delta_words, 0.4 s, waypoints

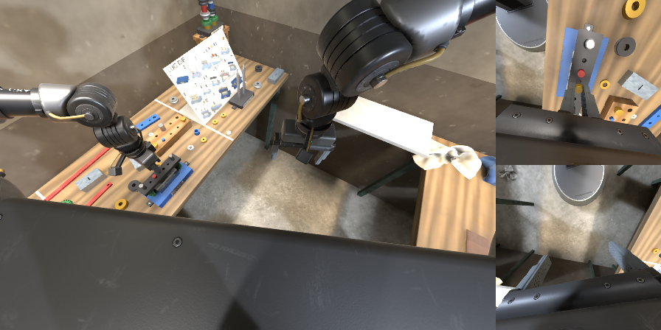R 133 402 245, 0 100 0, -99 0 12, 110. L -347 560 293, 0 100 0, -85 0 53, 13. Base. Camera 700, 0 88 48, 100 0 0

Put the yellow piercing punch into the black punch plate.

R right 0 L down 22 tipaway 0 close 13 B500500500
